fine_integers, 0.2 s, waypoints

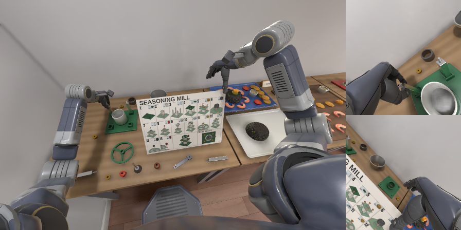R 503 -278 301, 0 0 -100, 97 25 0, 96, tips 15 -12 123, 21 106 124, 4 106 125, -13 107 122, -28 104 102. L 642 294 108, 3 5 -100, -100 -1 -3, 4, tips 16 -33 124, 16 -58 126, 7 -45 63, -10 -43 56, -22 -42 51. Base. Camera 109 -13 622, 61 -10 -79, -17 -99 0
50345,-27813,30070,-19254,-24809,43,9600,1496,-1203,12307,2111,10565,12424,396,10633,12532,-1253,10669,12163,-2814,10436,10223,64204,29442,10786,-21910,21710,155,399,1620,-3258,12422,1635,-5809,12578,656,-4507,6273,-1032,-4324,5596,-2200,-4218,5068,0,0,0

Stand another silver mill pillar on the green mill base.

50350,-27810,30068,-19250,-24804,47,9600,1492,-1200,12307,2112,10562,12425,393,10631,12533,-1256,10666,12164,-2815,10434,10224,64178,29424,10856,-21906,21710,154,0,1720,-3658,12322,1685,-5409,12478,654,-4505,6257,-1047,-4351,5590,-2147,-4169,5124,-7,2,-1
